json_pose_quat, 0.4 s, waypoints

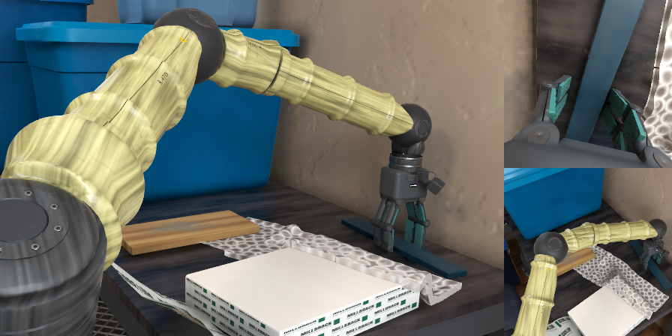R 423 -1008 847, -1 1 -100, 11 99 1, 67. Camera -374 -182 1226, 84 -50 -21, -51 -86 2
{"arm": {"position": [0.423, -1.008, 0.847], "rotation": [0.003, -0.053, -0.999, -0.005], "gripper": 0.067}}

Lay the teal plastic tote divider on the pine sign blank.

{"arm": {"position": [0.423, -1.007, 0.849], "rotation": [0.004, -0.053, -0.999, -0.004]}}
